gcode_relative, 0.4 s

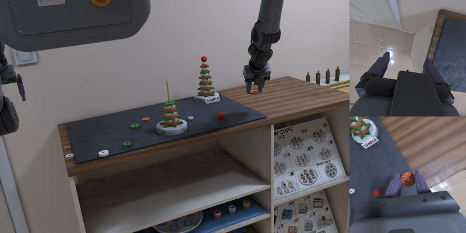R 340 -691 113, 53 -21 -82, -37 -93 0, 38. L 511 227 210, 29 0 -96, 0 -100 0, 94. Base. Camera -824 73 513, 89 -31 -34, -36 -93 -10

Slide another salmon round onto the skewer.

T1 G91 G1 X4.5 Y88.8 Z38.4 A0.0 B-0.1 C13.9 S33.6
